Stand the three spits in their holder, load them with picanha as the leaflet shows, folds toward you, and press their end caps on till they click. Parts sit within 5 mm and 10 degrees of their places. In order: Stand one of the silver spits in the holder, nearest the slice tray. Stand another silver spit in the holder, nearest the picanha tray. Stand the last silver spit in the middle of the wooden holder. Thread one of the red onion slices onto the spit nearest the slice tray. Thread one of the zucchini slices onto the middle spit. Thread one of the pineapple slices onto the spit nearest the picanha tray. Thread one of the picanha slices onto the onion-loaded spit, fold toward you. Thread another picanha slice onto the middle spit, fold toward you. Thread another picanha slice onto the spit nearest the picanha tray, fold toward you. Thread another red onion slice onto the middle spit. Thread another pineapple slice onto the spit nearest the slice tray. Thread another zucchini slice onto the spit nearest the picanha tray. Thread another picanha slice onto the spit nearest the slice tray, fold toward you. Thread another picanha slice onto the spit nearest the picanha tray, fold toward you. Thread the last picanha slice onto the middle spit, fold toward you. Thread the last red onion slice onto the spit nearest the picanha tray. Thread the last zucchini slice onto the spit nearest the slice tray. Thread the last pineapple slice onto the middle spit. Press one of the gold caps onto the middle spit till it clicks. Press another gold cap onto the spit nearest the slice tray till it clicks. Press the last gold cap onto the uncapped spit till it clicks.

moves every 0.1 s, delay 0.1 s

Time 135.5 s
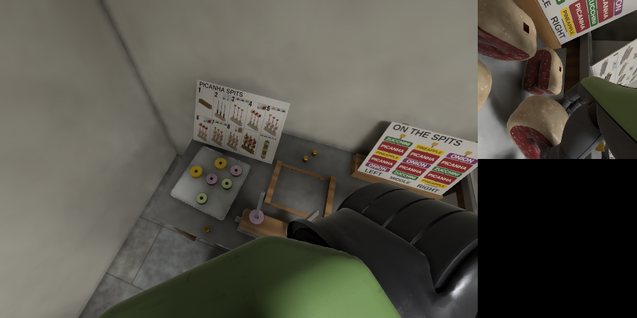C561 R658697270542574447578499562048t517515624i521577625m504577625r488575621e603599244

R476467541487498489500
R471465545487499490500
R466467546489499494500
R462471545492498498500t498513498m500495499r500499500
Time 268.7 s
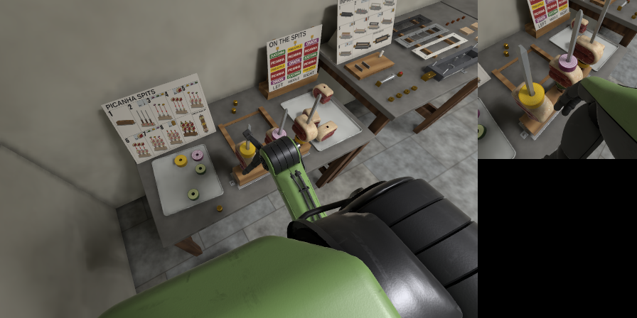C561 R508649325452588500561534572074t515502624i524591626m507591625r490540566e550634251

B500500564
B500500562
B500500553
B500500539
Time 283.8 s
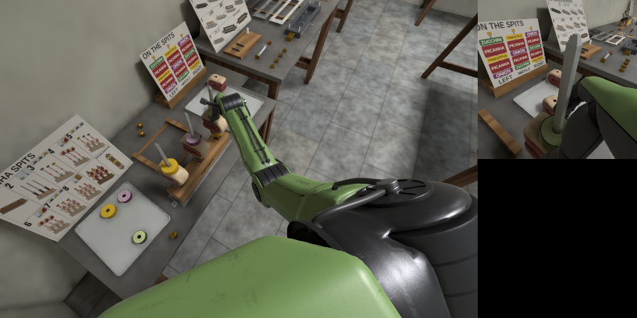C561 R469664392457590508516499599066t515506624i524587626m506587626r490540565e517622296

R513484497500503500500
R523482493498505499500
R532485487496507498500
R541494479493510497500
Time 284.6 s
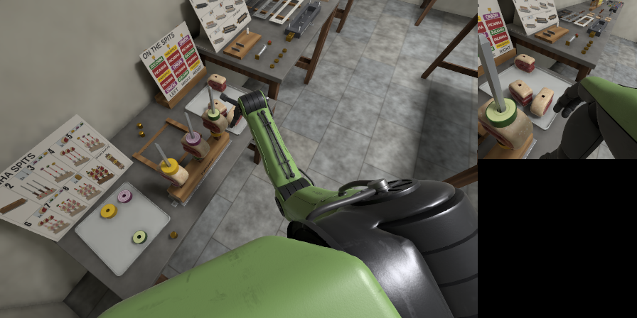C561 R496658379464593504537511592066t515506624i524587626m506587626r490540566e534628287

R548498456489514493500
R542496460491513493500
R533495466492511494500
R520497478495507496500
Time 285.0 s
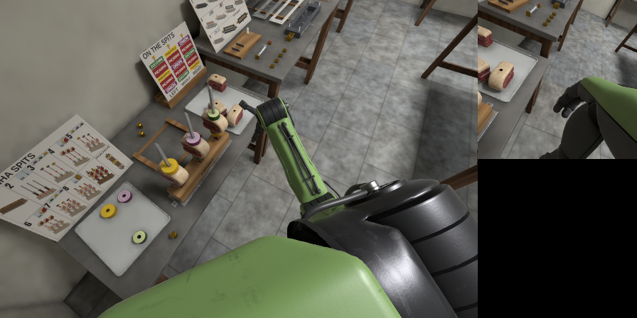C561 R516657360473596496557519580066t515506624i524587626m506587626r490540566e548630279

R508499491497503498500
hold
hold
hold
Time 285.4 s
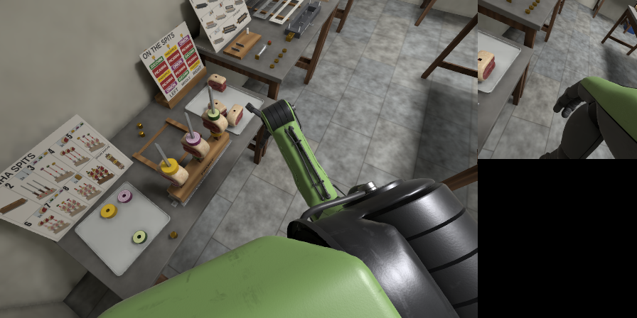C561 R522656354476597493563521575066t515506624i524587626m506587626r490540566e552630277

hold
hold
R500500501
hold
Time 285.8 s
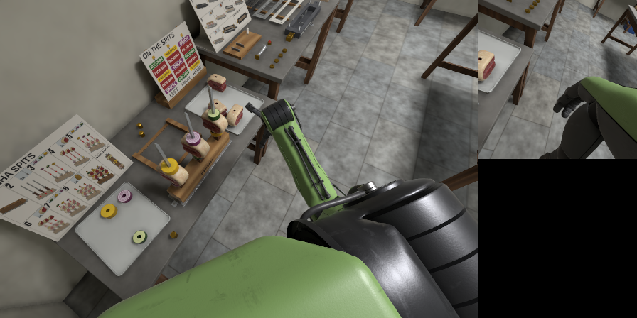C561 R522656354476597493563521575066t515506624i524587626m506587626r490540566e552630278

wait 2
Rt500499500i500502500
Rt500495500i499507500m500504500r500499506
Rt500489500i498509500m499510500r499500526
Rt500484499i498514499m499515500r498526551
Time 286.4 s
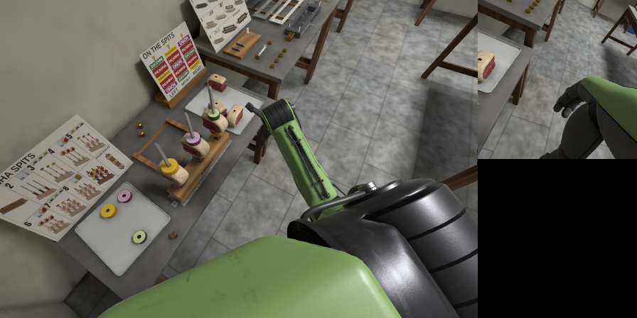C561 R522656355476597493563521575069t515505624i523590626m506588626r490540567e552629278

Rt500487499i498509500m498515500r498563548
Ri499506499r498565527
Ri500504499r500535506
Rt500499500i500503499r500514497
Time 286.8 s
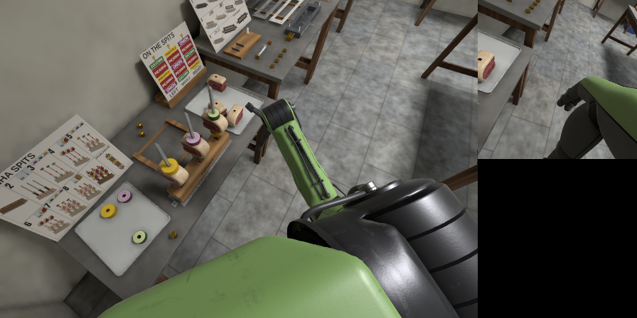C561 R522656355476597493563521575096t515489623i521603625m504605626r488593624e552629278

Rr500505498
B501500499
B505500494
R500500500 B511500485
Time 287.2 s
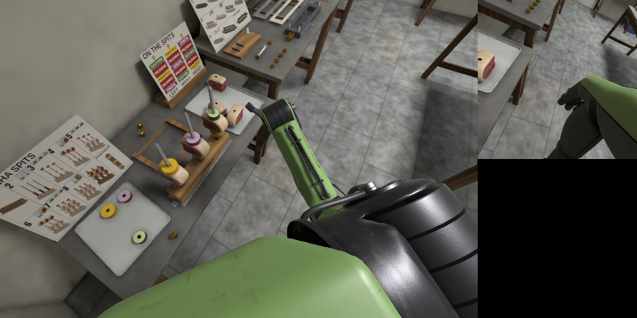C561 R522656355476597493563521575096t515488623i521606624m504606626r488606622e552630278

B519500474
R500501501500500500500 B527499465
B534499456
R501501502 B539498449
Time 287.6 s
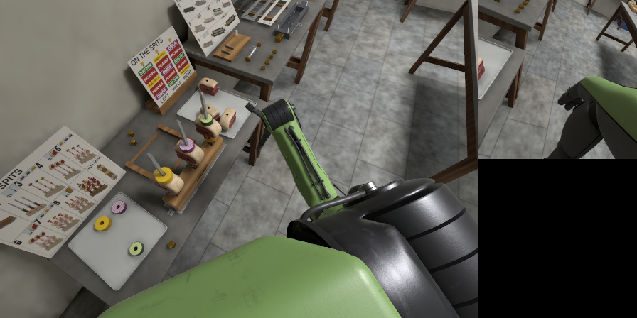C561 R522656355476597493563521575096t515488623i521606624m504606626r488606621e552630278

B544498442
B550497436
R500500500 B554497431
B557496426
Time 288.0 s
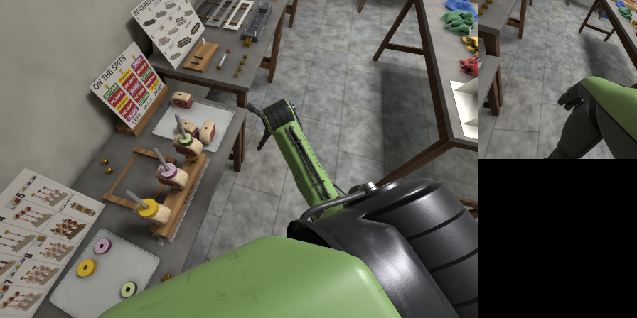C561 R523656355476597494563520575096t515488623i521606624m504606626r488606621e553629278

B560496423
B561495421
R501500501500500500500 B562495420
B562495421
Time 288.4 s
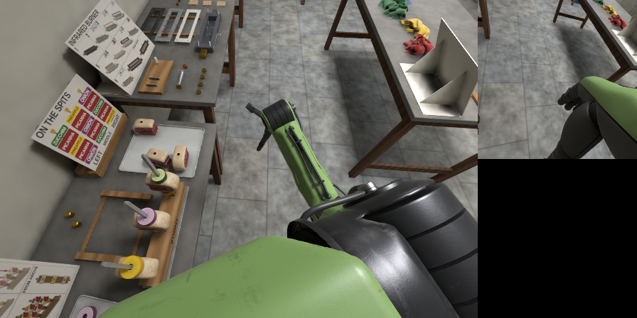C561 R523656354477597493563520575096t515488623i521606624m504606626r488606621e553630277

R501500500 B561495423
B559495425
B556496429
B553496434
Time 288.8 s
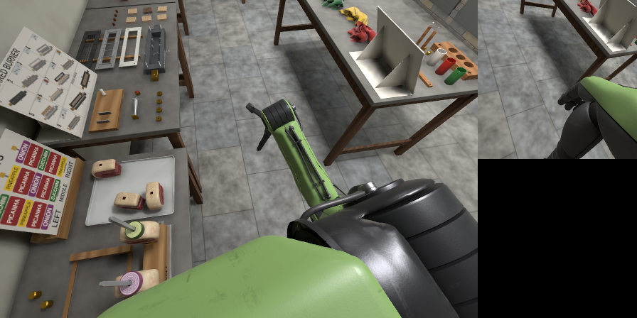C561 R523656354477597493563520575096t515488623i521606624m504606626r488606621e553629277

B548497439
B543497446
B538497452
B532498460
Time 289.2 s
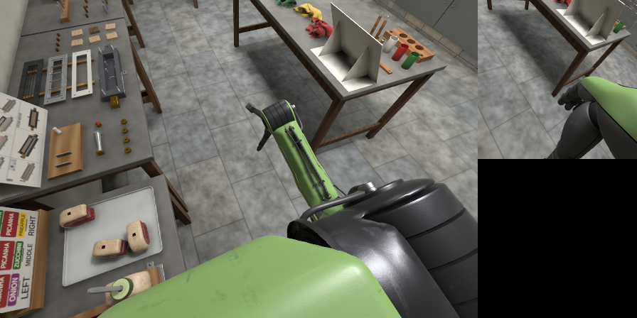C561 R523656354477597493563521575096t515488623i521606624m504606626r488606621e553629277

B524498471
R500499499 B517499479
B510499487
R499499499 B504499496
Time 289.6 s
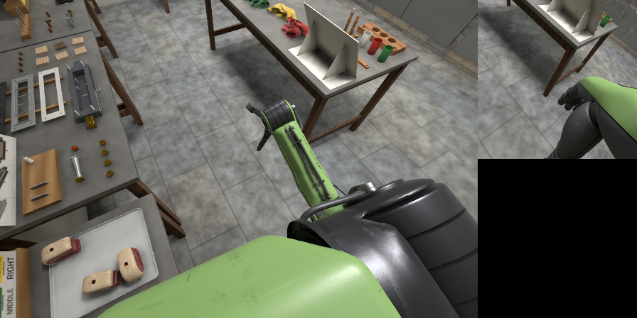C561 R523656354476597493563521575096t515488623i521606624m504606626r488606621e553629277

B500499502
B499499507
B500499513
B500499520
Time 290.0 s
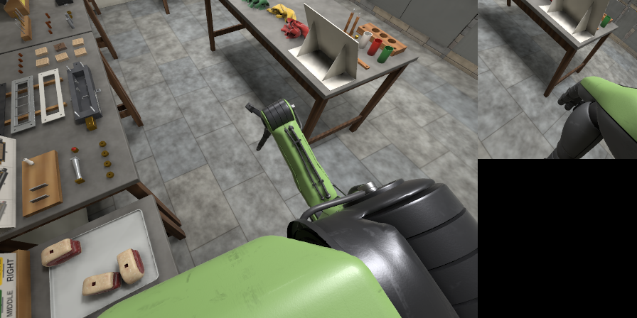C561 R522656355476597493563521575096t515488623i521606624m504606626r488607621e552630278

B500499527
R499500500 B500499532
B500499538
B500499544
